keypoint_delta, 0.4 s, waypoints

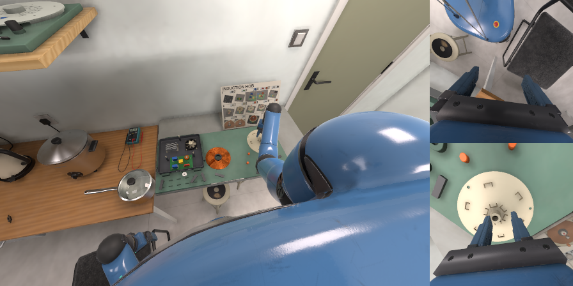R 306 742 571, -1 100 -1, -93 0 36, 42. L -308 759 -14, 0 100 0, -79 0 -62, 94. Base. Camera 1620, 0 82 57, 100 0 0

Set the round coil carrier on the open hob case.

R518500501500500501500500500 L500500500 B500500500
